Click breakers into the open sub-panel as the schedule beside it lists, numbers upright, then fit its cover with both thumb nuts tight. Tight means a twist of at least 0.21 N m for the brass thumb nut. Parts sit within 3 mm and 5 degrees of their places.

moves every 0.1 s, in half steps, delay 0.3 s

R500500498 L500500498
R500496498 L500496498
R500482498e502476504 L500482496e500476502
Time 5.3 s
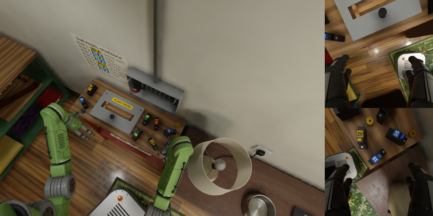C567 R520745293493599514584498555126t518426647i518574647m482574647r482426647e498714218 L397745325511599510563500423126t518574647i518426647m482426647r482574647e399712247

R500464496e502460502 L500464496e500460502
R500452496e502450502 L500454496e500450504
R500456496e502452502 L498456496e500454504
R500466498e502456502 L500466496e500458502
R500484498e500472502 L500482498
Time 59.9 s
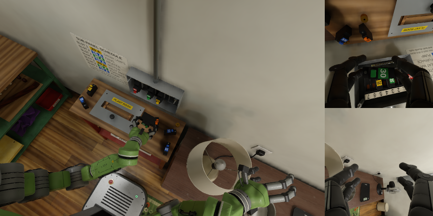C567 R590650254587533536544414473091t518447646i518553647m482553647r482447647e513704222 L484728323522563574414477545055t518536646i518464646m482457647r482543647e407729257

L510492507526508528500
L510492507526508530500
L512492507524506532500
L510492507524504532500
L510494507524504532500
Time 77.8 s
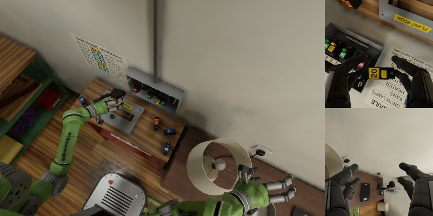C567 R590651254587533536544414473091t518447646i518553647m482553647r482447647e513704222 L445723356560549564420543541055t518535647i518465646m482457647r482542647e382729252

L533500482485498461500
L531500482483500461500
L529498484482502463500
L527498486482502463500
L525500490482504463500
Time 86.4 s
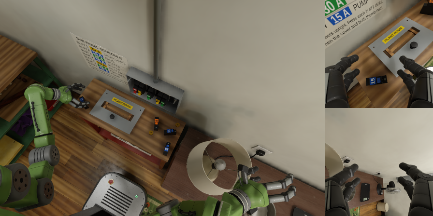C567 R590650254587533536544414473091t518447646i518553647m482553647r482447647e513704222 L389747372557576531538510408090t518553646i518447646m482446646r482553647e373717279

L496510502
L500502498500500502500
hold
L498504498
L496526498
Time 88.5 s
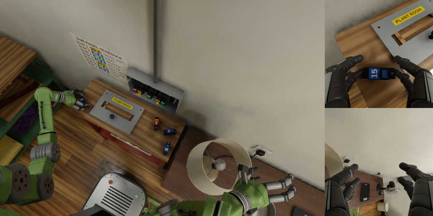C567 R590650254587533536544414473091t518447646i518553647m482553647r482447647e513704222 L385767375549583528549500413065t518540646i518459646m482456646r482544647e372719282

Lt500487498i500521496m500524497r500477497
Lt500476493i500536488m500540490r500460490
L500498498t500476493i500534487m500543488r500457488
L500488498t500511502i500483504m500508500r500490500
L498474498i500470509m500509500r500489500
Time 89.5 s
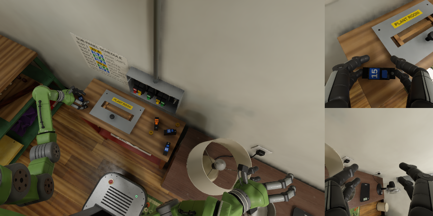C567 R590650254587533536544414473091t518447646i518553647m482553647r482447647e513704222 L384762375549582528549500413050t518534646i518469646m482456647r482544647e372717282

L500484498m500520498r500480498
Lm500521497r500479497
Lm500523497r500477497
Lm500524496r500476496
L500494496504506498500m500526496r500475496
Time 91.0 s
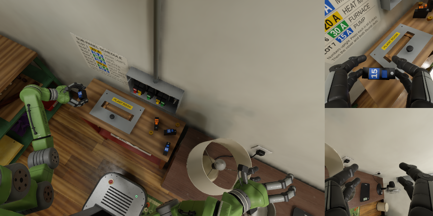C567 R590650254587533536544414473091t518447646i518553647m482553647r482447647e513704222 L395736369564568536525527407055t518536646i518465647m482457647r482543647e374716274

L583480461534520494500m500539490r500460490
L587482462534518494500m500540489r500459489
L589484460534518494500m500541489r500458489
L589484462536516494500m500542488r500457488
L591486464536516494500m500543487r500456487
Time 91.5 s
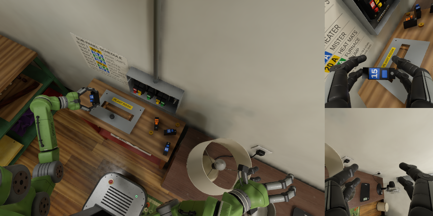C567 R590650254587533536544414473091t518447646i518553647m482553647r482447647e513704222 L416729360573553542509553416055t518536646i518465647m482457647r482543647e379721261

L591488464536514494500m500544487r500455487
L588488466538512496500
L586490470538512496500
L582492473538510496500
L578494477538508494500m500544487
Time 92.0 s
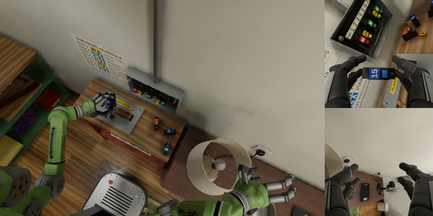C567 R590650254587533536544414473091t518447646i518553647m482553647r482447647e513704222 L440724350581536546501577437055t518536646i518465647m482458647r482543647e381726249

L573496481538508496500
L567496486540506497500
L559498490540504497500
L552500497538504496500
L546500509536502498500
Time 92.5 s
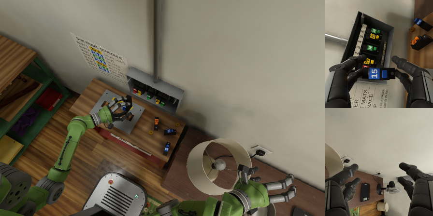C567 R590650254587533536544414473091t518447646i518553647m482553647r482447647e513704222 L462721344586518548499594467055t518536646i518465647m482458647r482543647e379730245

L535500514528500498500
hold
hold
L496502498
hold
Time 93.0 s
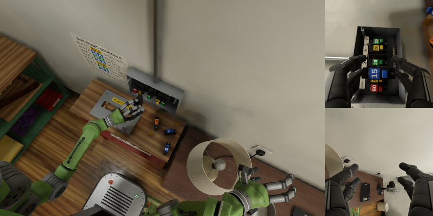C567 R590650254587533536544414473091t518447646i518553647m482553647r482447647e513704222 L476720344587500549500600499055t518536646i518465647m482458647r482543647e380734249

hold
hold
L503500508502502500500
L511500521504504500500
L518500535
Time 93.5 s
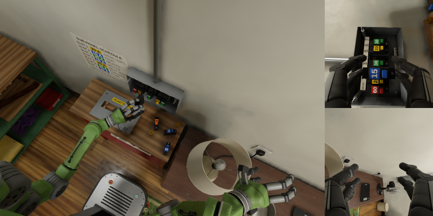C567 R590650254587533536544414473091t518447646i518553647m482553647r482447647e513704222 L476720345587499549500600500055t518536646i518465647m482458647r482543647e381734250

L521500547
L523500548
L519500541
L514500533500500500500
L508500525
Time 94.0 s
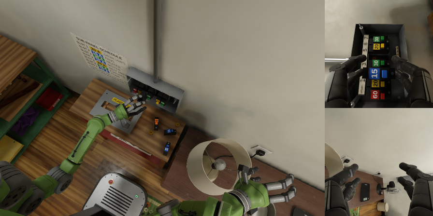C567 R590650254587533536544414473091t518447646i518553647m482553647r482447647e513704222 L480720352588499547500600502055t518536646i518465647m482458647r482543647e385734257

L507502518
L507500516m500544487
L509500517
L511500521
L513500523
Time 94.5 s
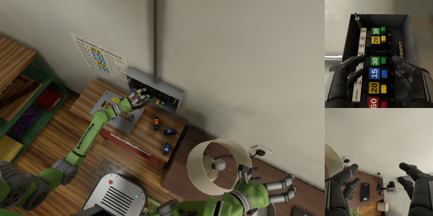C567 R590650254587533536544414473091t518447646i518553647m482553647r482447647e513704222 L485720360588499547500600502055t518536646i518465647m482458647r482543647e390733265

L514500525
L513500521
hold
hold
hold
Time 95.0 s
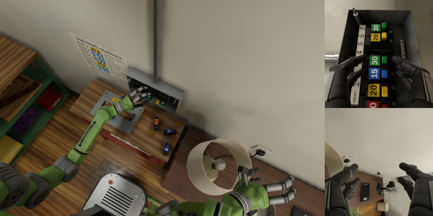C567 R590650253587533536544414473091t518447646i518553647m482553647r482447647e513704222 L486720363588499548500600502055t518536646i518465647m482458646r482543646e392732268

L509502513t500508500i500492500m500537491r500461491
L506502506t500514500i500486500m500531494r500467494
L504502504t500516500i500483500m500526496r500472496
L502502502m500524497r500473497
L500500500m500522498r500475498
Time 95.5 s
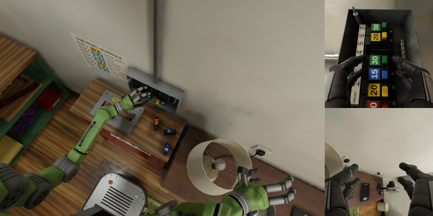C567 R589650253587533536544414473091t518447646i518553647m482553647r482447647e513704222 L486720363588499548500600502058t518537646i518463647m482458646r482543646e392732268

L500500498m500521499r500477498
L498500498m500519499r500479498
Lm500517499r500481499
Lm500515499r500483499
L498500496m500514499r500485499
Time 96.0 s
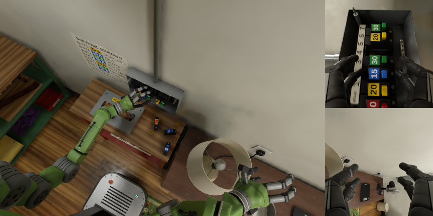C567 R590650254587533536544414473091t518447646i518553647m482553647r482447647e513704222 L486720362588499548500600502090t518553646i518447647m482457647r482543647e391733267

L495500488m500512500r500487500
L488500475m500510500r500489500
L477500456m500507500r500490500
L468500440m500506499r500492499
L464500434m500495500r500503500
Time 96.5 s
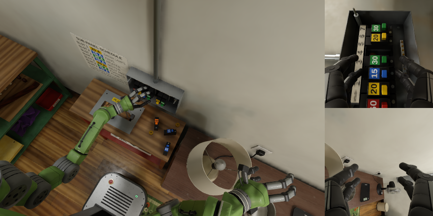C567 R590651254587533536544414473091t518447646i518553647m482553647r482447647e513704222 L485720362588499548500600502090t518553646i518447647m482457648r482544648e391733266

L468502440m500486499r500514499
L480502465m500486499r500516499
L493504489m500490499
hold
Lr500503500
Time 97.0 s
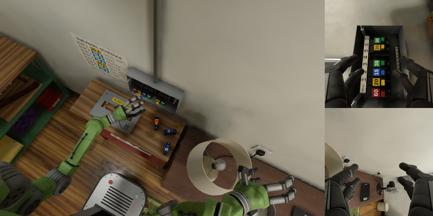C567 R590650253587533536544414473091t518447646i518553647m482553647r482447647e513704222 L478720347588499548500600502091t518553646i518447647m482454647r482545647e383734254

hold
L496500496
L494500496
L494500496
hold
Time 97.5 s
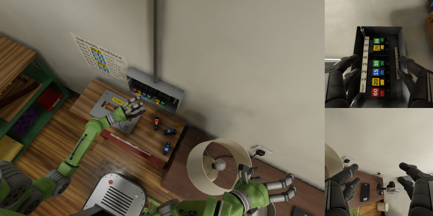C567 R590651254587533536544414473091t518447646i518553647m482553647r482447647e513704222 L478720347588499547500600502090t518553646i518447647m482447647r482553647e382734252

hold
hold
hold
R466488528 L491498487507496512500
R436478558502498504500 L483496479514494527500
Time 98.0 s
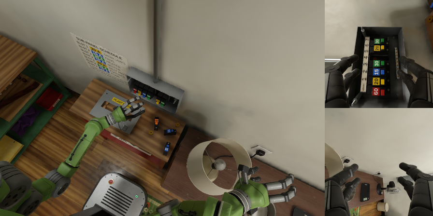C567 R590651254587533536544414473091t518447646i518553647m482553647r482447647e513704222 L477720346588499547500600502090t518553646i518447647m482447647r482554647e382734252

R417484573501494514500 L475494478516492533500
R413498568502488524500 L471494484514492533500
R414512563502486528500 L469494488514494533500
R414524557502486528500e465468520 L466494492516494533500
R416534555502486530500 L464494494516496533500e496492496
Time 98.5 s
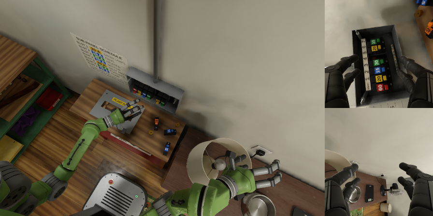C567 R578648266584538539550417474091t518447646i518553647m482553647r482447647e509700229 L474719343585510552482598511090t518553646i518447647m482447647r482554647e380733248

R418542553502486530500 L462494498514496535500
R419552549502488528500 L460496501512498535500
R419554547502488526500 L458494503512498535500
R421560545502488526500e462508494 L454496505512500537500
R425566543500488528500e470514496 L451494507512502537500
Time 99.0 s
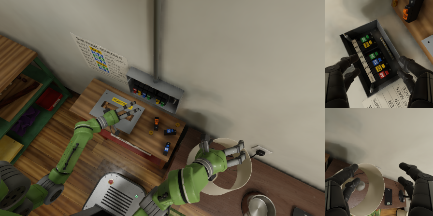C567 R555656281566557549572434479091t518447646i518553647m482553647r482447647e498694233 L465718342577528558452585522091t518553646i518447647m482447647r482554647e378730245

R429570541500490528500 L451494509510502537500
R433574542500490526500 L451496511510502537500
R435578540500490526500 L449496513510504537500e515496523
R437580538500490526500 L449494513508504537500
R441582538498490526500 L449494513506506536500
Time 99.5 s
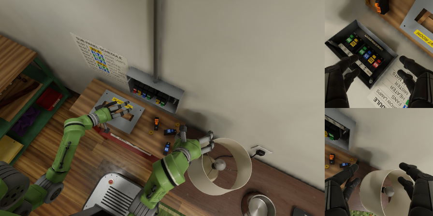C567 R535672293547569555587452486091t518447646i518553647m482553647r482447647e487698231 L452717344565545561428563530091t518553646i518447647m482447647r482554647e379727246

R445584539498488526500 L447494515506506536500
R451588537500490526500 L447496515506508536500
R456592535500490526500 L447496515504508536500
R464594536498490526500 L449496515504508536500
R469596538498490528500 L447496515502508536500
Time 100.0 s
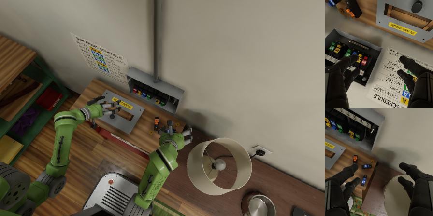C567 R519694304525578557596473494091t518447646i518553647m482553647r482447647e481706227 L438715348551560561414534538091t518553646i518447647m482447647r482554647e382725252

R478598537498492526500 L449496515502510536500
R488602537499492522500 L449496515502510536500
R498602536e504534504 L451496513500512536500
R508600535502498504500 L451496509498512536500
R518600533 L451496507498512536500
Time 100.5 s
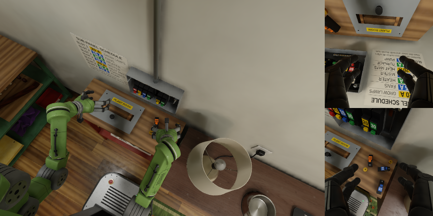C567 R510719314502583556600497502091t518447646i518553647m482553647r482447647e479713224 L424714352534573559412504547091t518553646i518447647m482447646r482554647e384721259

R530596534 L457494507498512534500
R544594533 L474498504497508522500
R550584529
R537552516
R516518503
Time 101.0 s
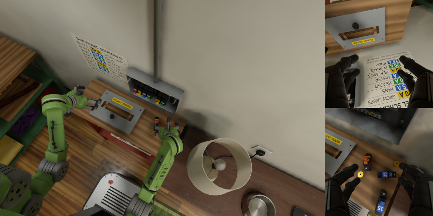C567 R514745324497583556600501504091t518447646i518553647m482553647r482447647e480722226 L412713355517582555420479556091t518553646i518447647m482447647r482554647e385717266

hold
hold
hold
hold
R502502500
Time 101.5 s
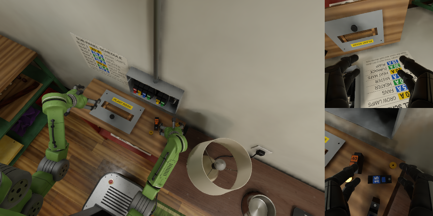C567 R520754327497583556600500504091t518447646i518553647m482553647r482447647e483723228 L411713355516582554421478557091t518553646i518447647m482447646r482554647e386716267

L504504500
R502500498
hold
L498502498
hold
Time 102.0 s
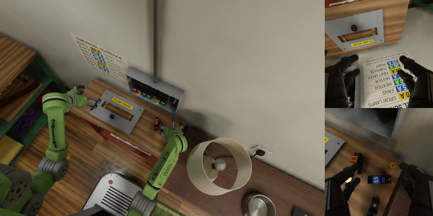C567 R520754327498582556600500504091t518447646i518553647m482553647r482447647e483723228 L412713355516582554421478557091t518553646i518447647m482447647r482554647e386716267

R500506498
R498528500
R498550502
R498556500
R500550498
R500534498
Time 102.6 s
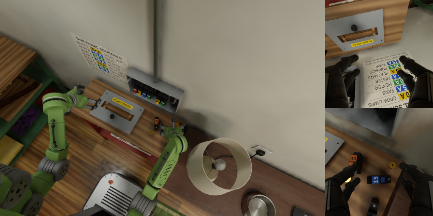C567 R520756327498582557600500504091t518447646i518553647m482553647r482447647e483724228 L412713355516582554421478557091t518553646i518447647m482447646r482554647e386716267

R500522498
R498512498
hold
hold
hold
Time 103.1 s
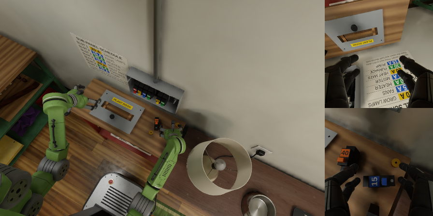C567 R521767327498582556600500504091t518447646i518553647m482553647r482447647e482726227 L412713355516582554421478557091t518553646i518447647m482447647r482554647e386716267

hold
R500502498t500505501i500498500m500498500r500502500
Rt500511501i500492500m500492500r500508500
Rt500513500i500489500m500489500r500511500
Rt500508500i500489500m500489500r500511500
Ri500488500m500488500r500511500
Rt500502500i500495500m500501500r500499500
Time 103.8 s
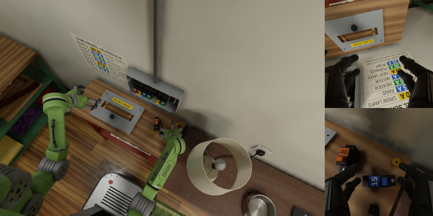C567 R520767327498582557600500504083t518452647i518551647m482551647r482449647e482726226 L412713355516582554421478557091t518553646i518447647m482447647r482554647e386716267

Rt500503500i500495500
Rt500504500
Rt500507499i500488498m500488499r500512499
Rt500518496i500472493m500470495r500530495
Rt500527491i500460484m500454487r500545487
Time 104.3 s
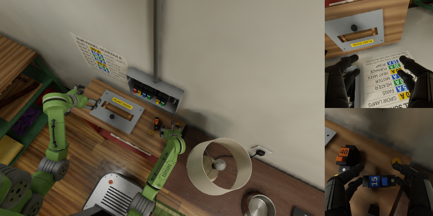C567 R520767327498582557600500504061t518461647i518538647m482545647r482455647e482726226 L412713355516582554421478557091t518553646i518447647m482447647r482554647e386716267

R498498498t500495501i500510502m500492500r500508500
R498486498m500491500r500509500
R500466498m500489500r500511500
R500444500m500487499r500513499
R500430500t500498500m500486499r500515499
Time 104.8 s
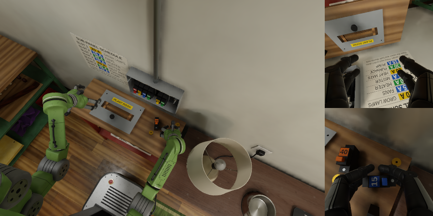C567 R520767327498582556600500504009t518482642i518508639m482543647r482457647e482726226 L412714355516582554421478557091t518553646i518447647m482447646r482554647e386716267

R498424500m500484499r500516499
R500436498m500483498r500518498
R500466498m500481498r500519498
R500492498m500480497r500521497
Rm500478497r500522497e505502508
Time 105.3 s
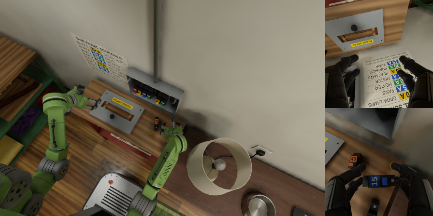C567 R520753327498582557600500504055t518465647i518535647m482544647r482457647e483723228 L412713355516582554421478557091t518553646i518447647m482447647r482554647e386716267

Rm500477496r500523496
Rm500475496r500525496
Rm500474496r500526496
R498496498501492490500m500473495r500527495
R496494496504480474500m500471495r500529495
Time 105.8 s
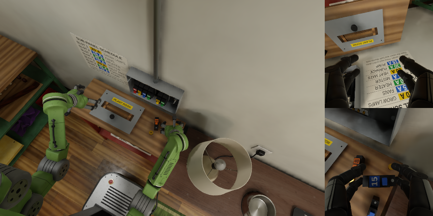C567 R520748327498583556600500504055t518464647i518535647m482543647r482457647e484722229 L412714355516582554421478557091t518553646i518447647m482447647r482554647e386716267

R494494496504474464500m500470494r500530494
R494494494504472462500m500469494r500531494
R494492494502470462500m500468493r500532493
R494492494503470460500m500466492r500534492
R492492493503472460500m500465492r500535492
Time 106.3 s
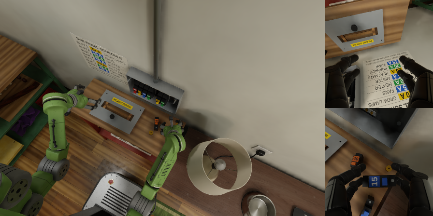C567 R520747327504581558598485515055t518464647i518535647m482543647r482457647e482723228 L412714355516582554421478557091t518553646i518447647m482447647r482554647e386716267

R492492493501472460500m500464491r500536491
R492490493499472460500m500463491r500537491
R492488495497472460500m500462490r500539490
R490490493497474460500m500461489r500540489
R490490493495474460500m500460489r500541489
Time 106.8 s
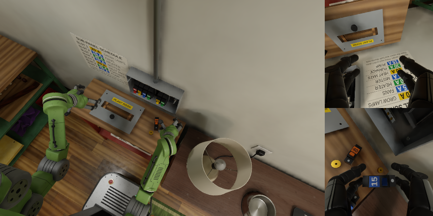C567 R519745326516577562579452539055t518464647i518535647m482543647r482457647e477727223 L412714355516582554421478557091t518553646i518447647m482447647r482554647e386716267

R490488493495474460500m500459488r500542488
R490488493493476459500m500458488r500543488
R490488493493476459500m500457488r500544487
R488488495491476457500m500456487r500545487
R490488495491478457500
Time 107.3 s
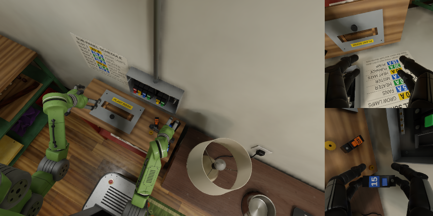C567 R517742325527572564548432555055t518464647i518535647m482542647r482457647e474729219 L412714355516582554421478557091t518553646i518447647m482447647r482554647e386716267

R488488495489478459500
R488488493487478459500
R490488493487480457500
R490488495487480457500
R488488495485480459500
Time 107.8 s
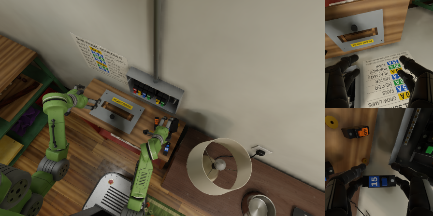C567 R515738324540564566503427569055t518464647i518535647m482542647r482457647e471730215 L412714355516582554421478557091t518553646i518447647m482447646r482554647e386716267

R488488495483482459500
R488488495483482459500
R490486495483484459500
R490488495483484459500
R490488495481486459500
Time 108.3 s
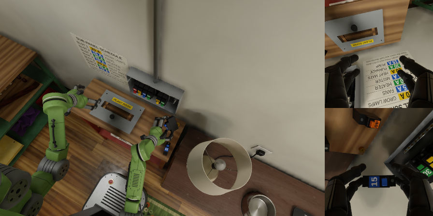C567 R513734323551556566464444575055t518464647i518535647m482542647r482457647e470731212 L412713355516582554421478557091t518553646i518447647m482447647r482554647e386716268

R490488497479486459500
R490488497479486459500
R490490497479488459500
R490490497477488458500
R490488497475490458500
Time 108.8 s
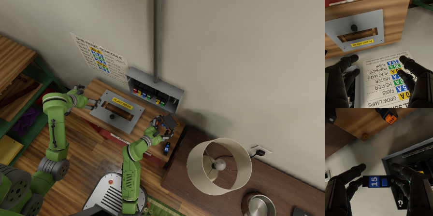C567 R510730323561546565438477575055t518464647i518535647m482542647r482457647e469732211 L412713355516582554421478557091t518553646i518447647m482447647r482554647e386716268

R492488497475490460500
R492490499475492460500
R494490500475492460500
R494492500473494460500
R494492502473494460500
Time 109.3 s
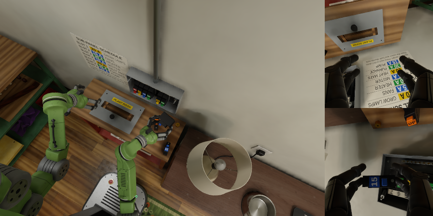C567 R508727322569536562429518568055t518464647i518535647m482542647r482457647e468732211 L412714355516582554421478557091t518553646i518447647m482447647r482554647e386716268

R494492502472496462500
R494492502470496462500
R494492502470498462500
R496494502470500462500
R498496504470500462500
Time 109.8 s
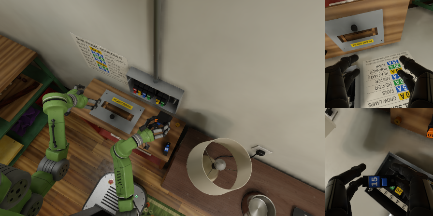C567 R507724323577525559440558554055t518464647i518535647m482542647r482457647e467732213 L412714355516582554421478557091t518553646i518447647m482447647r482554647e386716268

R498494504468500464500
R500496504468502464500
R500496504468504464500
R500498506466504466500
R501498510468504468500
